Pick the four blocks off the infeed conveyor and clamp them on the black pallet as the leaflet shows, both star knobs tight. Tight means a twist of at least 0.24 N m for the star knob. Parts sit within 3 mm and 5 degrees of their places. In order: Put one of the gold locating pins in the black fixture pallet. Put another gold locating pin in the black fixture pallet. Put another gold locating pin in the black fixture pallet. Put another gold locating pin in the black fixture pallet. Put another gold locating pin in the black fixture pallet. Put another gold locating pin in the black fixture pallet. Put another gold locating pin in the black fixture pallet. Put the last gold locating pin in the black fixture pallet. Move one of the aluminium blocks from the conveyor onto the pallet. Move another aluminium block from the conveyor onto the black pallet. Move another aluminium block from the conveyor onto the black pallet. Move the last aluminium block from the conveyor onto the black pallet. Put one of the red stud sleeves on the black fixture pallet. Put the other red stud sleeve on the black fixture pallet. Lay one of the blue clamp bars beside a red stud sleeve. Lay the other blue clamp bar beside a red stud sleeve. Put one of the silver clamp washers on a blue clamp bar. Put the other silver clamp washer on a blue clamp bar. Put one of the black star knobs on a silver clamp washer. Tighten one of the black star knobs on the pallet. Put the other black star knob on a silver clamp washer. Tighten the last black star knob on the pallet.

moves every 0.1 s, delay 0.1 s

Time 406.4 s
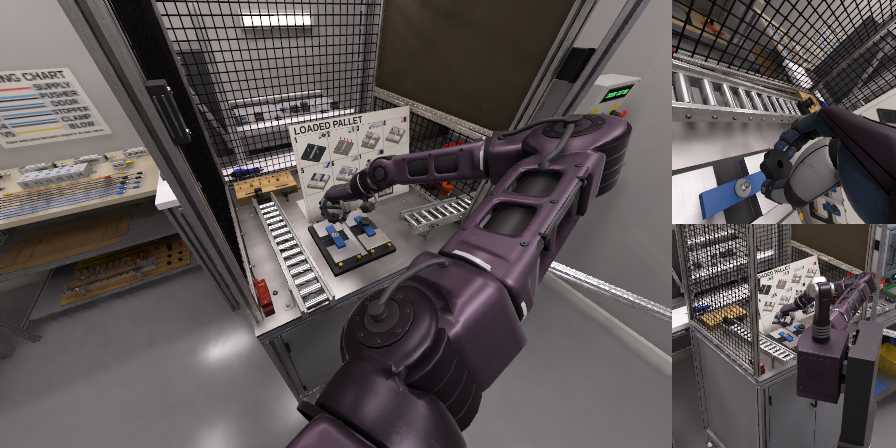C544 R502602363487599507411486544030t513517604i520560605m505560605r492536547l482535543e574535311 E440543

hold
hold
hold
R499500499500495499500
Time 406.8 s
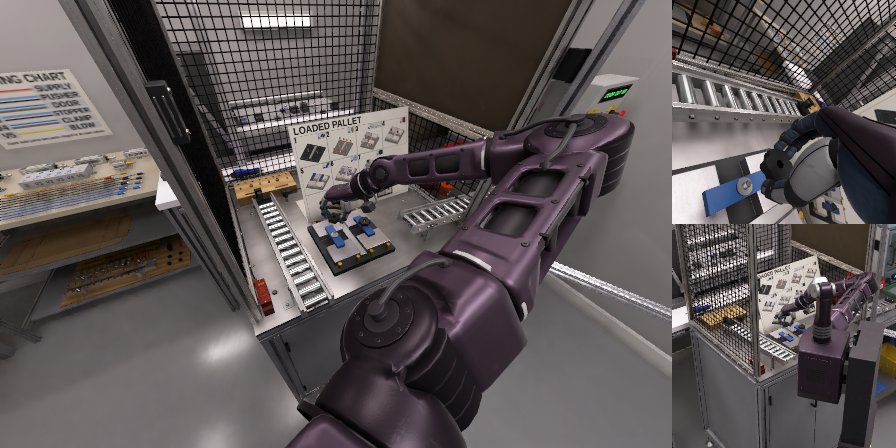C544 R502602364487599507411486544030t513517604i520560605m505560605r492536547l482535543e574535312 E440543

R499501499500490499500
R499502499499486499500
R499502500499483499500
R498506500499482499500
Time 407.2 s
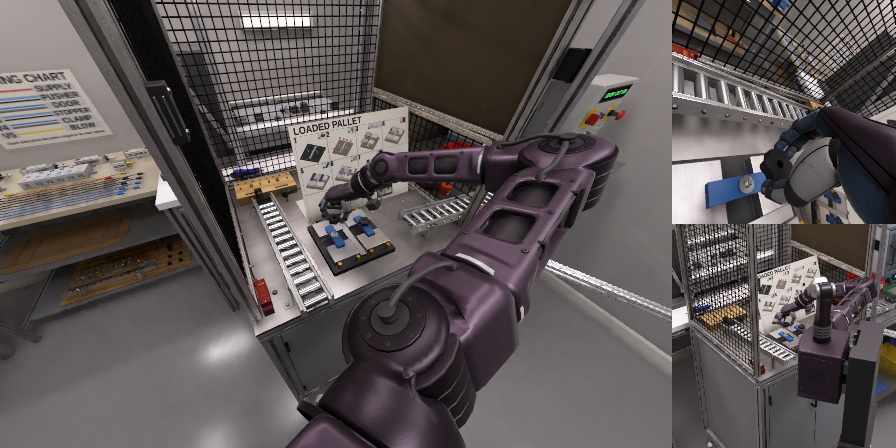C544 R502603364488599503404487526030t513517604i520560605m505560605r492536547l482535543e575544314 E440543

R498512499499484498500
R499517499500489499500t500510498m500496499
R499519499500495499500t500508499
R499513499
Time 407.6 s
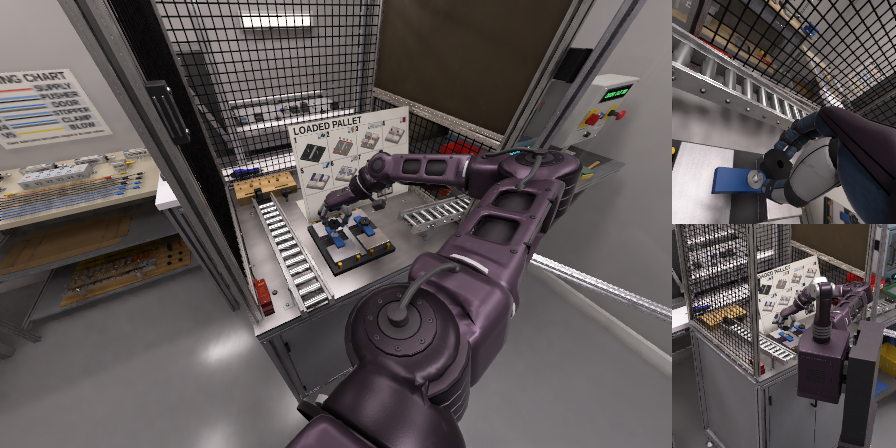C544 R502610363489599501401489509030t512517604i520560605m505560605r492536547l482535543e573549317 E440543

R499504499500500500500
hold
hold
R501500499
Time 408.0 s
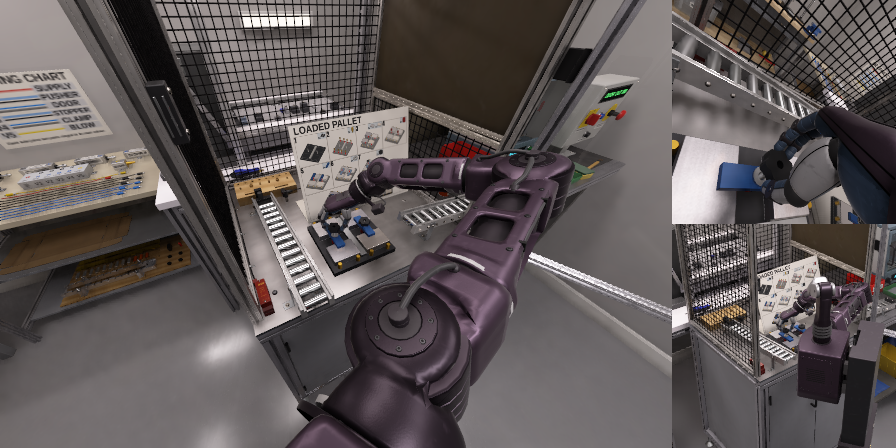C544 R502611363489599500401489509031t512516604i520559605m505560605r492536547l482535543e573549318 E440543

R501500498
R500501498
R500501499
hold
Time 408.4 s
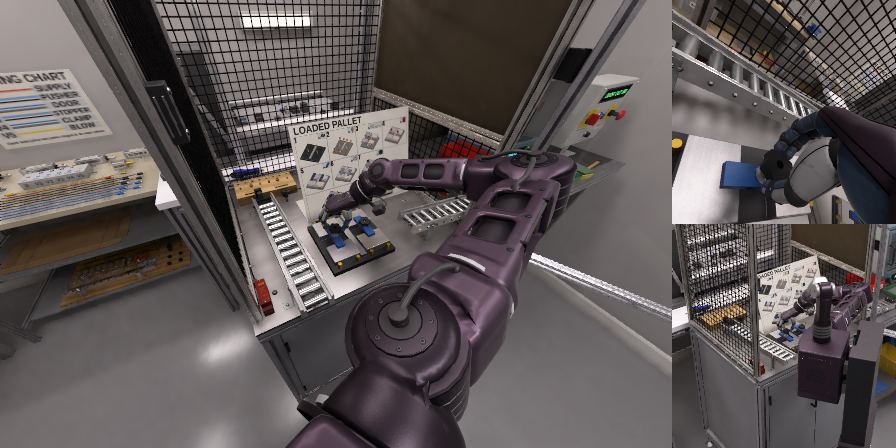C544 R502612363489599500401489509031t512516604i520559605m505560605r492536547l482535543e573549317 E440543

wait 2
R499500499
hold
R499501499
R499502499
R499502500
R499502500
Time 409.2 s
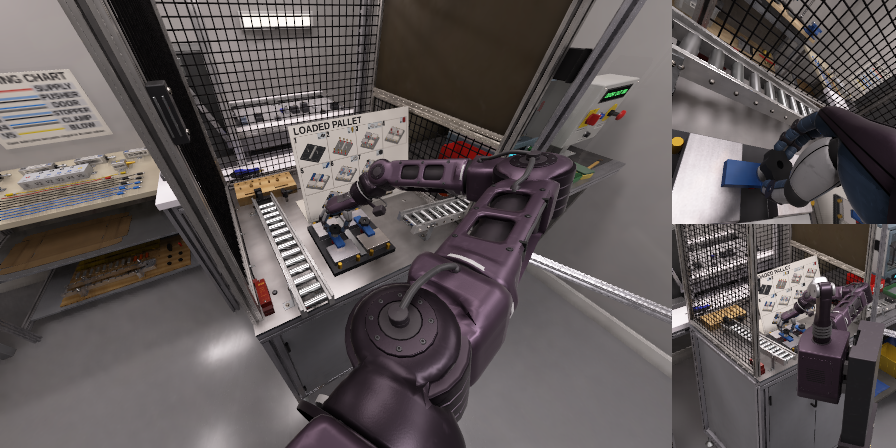C544 R502612363489599500401489509031t512516604i520559605m505560605r492536547l482535543e573549317 E440543

R499503499
R499504499
R499503499
hold
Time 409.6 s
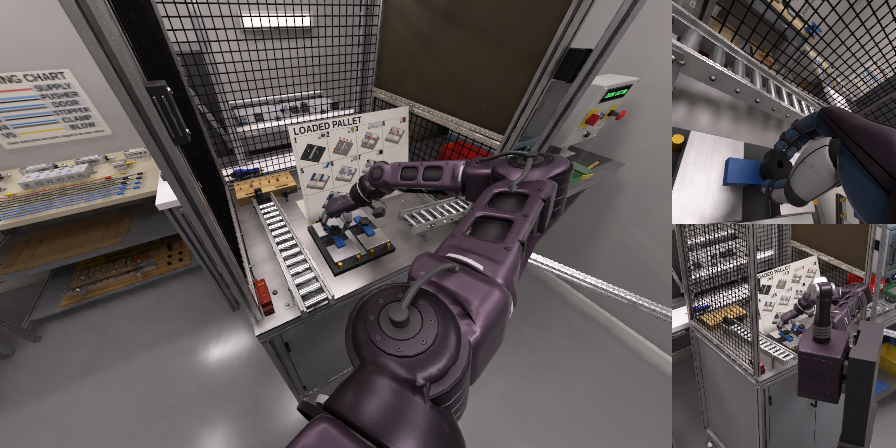C544 R502614363489599500401489509030t512517605i520560605m505560605r492536547l482535543e573550318 E440543

hold
Rt501507499i499496499m500497499
Rt500502500i500499500m500499500
Rt500499500i500501500m500501500
Rt500497500i500503500m500503500
Rt500495500i500505500m500505500
Rt500484500i500517500m500517500r500500503l500499503
Rt500484500i500518500m500518500r500499503
